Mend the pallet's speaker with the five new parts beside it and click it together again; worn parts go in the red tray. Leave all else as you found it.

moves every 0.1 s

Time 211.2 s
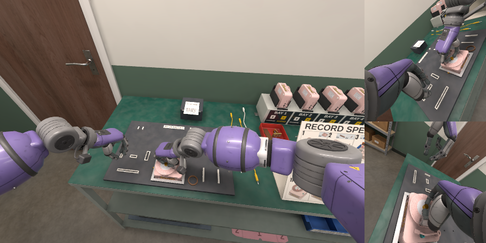C545 R485642333499600502411498546006t518531606i518560607m506545563r490543556e570569290 L444622331500600499443500418012t515467624i524439625m507440626r490460566e386564253 E505545

Rt500494501i499507500m500499505r500498504
Rt500494501i499508501m500498507r500497506
Ri499507501m500499507r500498507
Rm500500506r500499506
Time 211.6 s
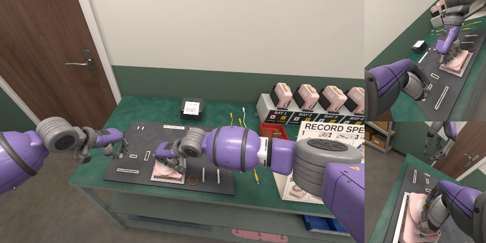C545 R485642333499600502411498546014t518526606i517566607m506543570r490540562e570569291 L444622332500600499443500418012t515467624i524439625m507440626r490460566e386564253 E505545

R500500500t500501500i500499500m500500504r500500504
R500498500t500506498i501494498m500500501r500501500
R500493500t501510497i502490497m500500497r500500497
R500487501t501510497i502490497r500500497
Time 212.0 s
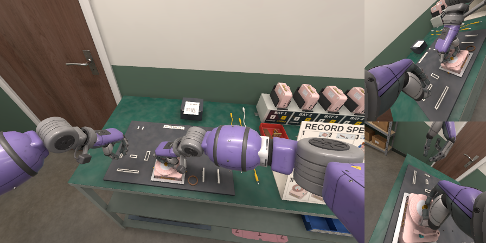C545 R485640333499600502411499546004t518533604i519560605m506543571r490540563e571569291 L444622331500600499443500418012t515467624i524439625m507440626r490460566e386564253 E505545

R500484500t500497502i499504502m500500502r500500502
R500485500499500500500m500500502
R500489500m500500502r500500503
Rm500500502
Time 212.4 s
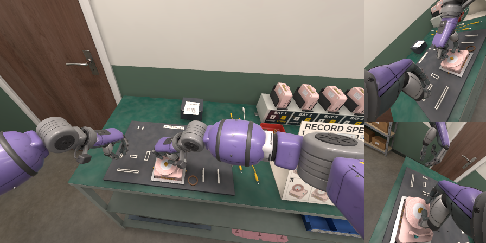C545 R485635333499600501411499546011t518529606i518565607m506543573r490540566e572566292 L444622332500600499443500418012t515467624i524439625m507440626r490460566e386564253 E505545

hold
hold
hold
R502501499500502500500
R511502493500512500500t500501500
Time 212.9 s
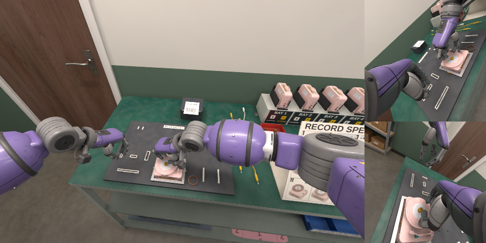C545 R486635333499600501413499549011t518529606i517566607m506543574r490540566e572566291 L444622331500600499443500418012t515467624i524439625m507440626r490460566e386564253 E505545

R522502486500523500500t500504499i501497499m500500499r500500499
R529502482499530500500t500502500i500498500m500501500r500500501
R531501482499532500500t500501500r500499500
R530502482500532500500t500505498i500495498m500500498r500500498
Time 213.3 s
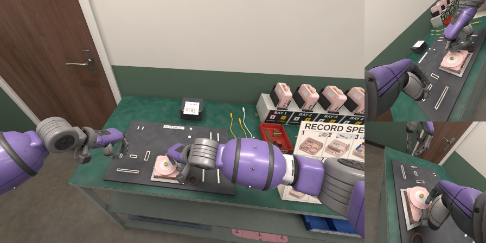C545 R498636326499600500440500580008t518531606i518564607m506544574r490540566e582574282 L444622332500600499443500418012t515467624i524439625m507440626r490460566e386564253 E505545

R530502482500533500500t500499500i500499500m500500501r500500499e515518475
R530503482500533500500t500503499i501496499m500500499e510516477
R529505483499531499500t500499501i500501501m500500501r500500501e506515479
R524516485499525499500t500502499i500497499m500500499e502516481
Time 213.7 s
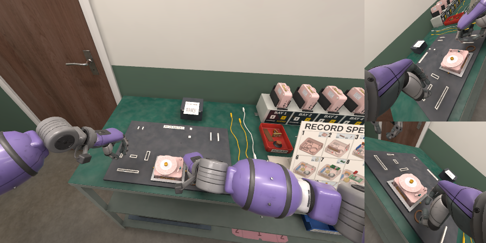C545 R510637319499600500479500598004t518533606i518561607m506543573r490540565e587581272 L444622332500600499443500418012t515467624i524439625m507440626r490460566e386564253 E505545

R517526489499518499500t499498501i499501501m500500501r500500501e499515484
R509532494500509499500t500498501e496513488
R503527498500503500500
R500518499
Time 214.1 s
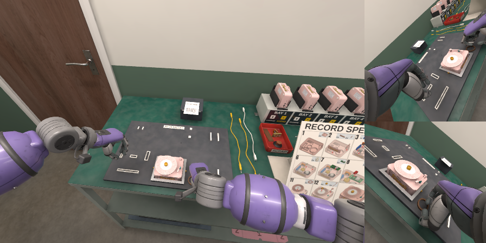C545 R513649317500600499492501600006t518532606i518562608m506543574r490540566e586586267 L444622332500600499443500418012t515467624i524439625m507440626r490460566e386564253 E505545

R500507500
hold
hold
R499503501500500499500
R498506502501500499500
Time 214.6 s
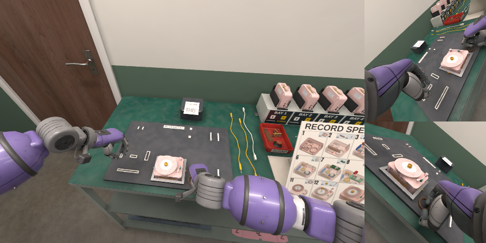C545 R513650317500600499491501600006t518532606i518562608m506543574r490540566e586587266 L444622332500600499443500418012t515467624i524439625m507440626r490460566e386564253 E505545

R498507501
R500507500
hold
hold
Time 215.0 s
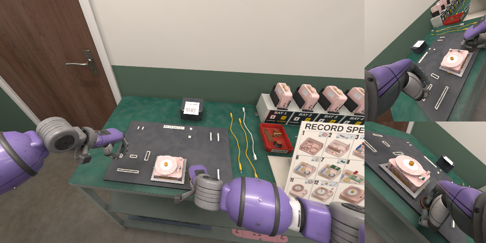C545 R513653317500600500491500600006t518532606i518562608m506543574r490540566e585588266 L444622332500600499443500418012t515467624i524439625m507440626r490460566e386564253 E505545

hold
Rt500505500i501495500
hold
Ri501495500
Ri500495500
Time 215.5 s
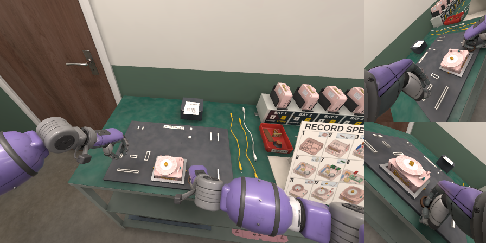C545 R513653317500600500491500600000t518536606i519557608m506543574r490540566e585588266 L444622332500600499443500418012t515467624i524439625m507440626r490460566e386564253 E505545

Rt500501500i500495500
Rt500501500i501495500
Rt500503500
Rt500504500i500498500
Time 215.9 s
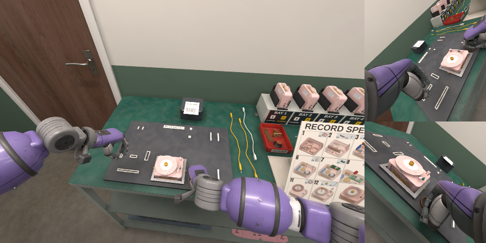C545 R513652317500600500491500600000t518537607i520552608m506543574r490540566e585588266 L444622332500600499443500418012t515467624i524439625m507440626r490460566e386564253 E505545

R500499500t500501499i500498499
R500498501t500503497i500496497m500500498r500500498
R500492501m500500497r500500497
R500481500t501505498i501494497m500500497r500500497
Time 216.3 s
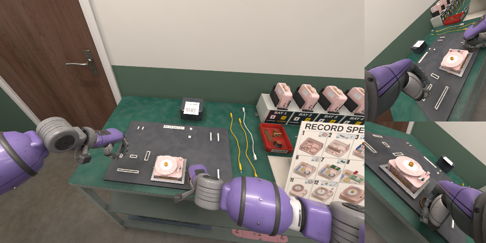C545 R513651317500600500491500600000t517537606i519552608m506544572r490540564e585588266 L444622331500600499443499418012t515467624i524439625m507440626r490460566e386564253 E505545

R500475500t501504499i501496498m500500497r500500497
R500475500m500500497r500500497e505491507
R500483500m500500497
R500491500m500500497r500501498
